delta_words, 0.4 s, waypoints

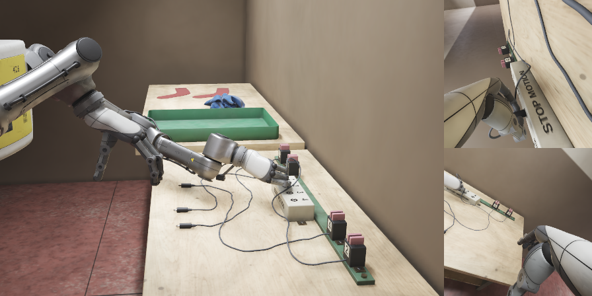R -193 349 975, 0 100 0, 99 0 -13, 104, tips 9 -10 133, 25 112 135, 7 113 135, -11 113 131. L 196 533 1428, 84 42 35, -40 3 92, 4, tips 17 -35 122, 19 -64 123, 7 -48 68, -11 -47 60. Base. Camera 599, 0 29 96, 100 0 0

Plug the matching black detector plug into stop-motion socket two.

R right 0 L left 23 up 8 near 4 tipnear 1 cw 1 tipleft 5 open 5t500504500i500495500m500500503r500501503 B500500500
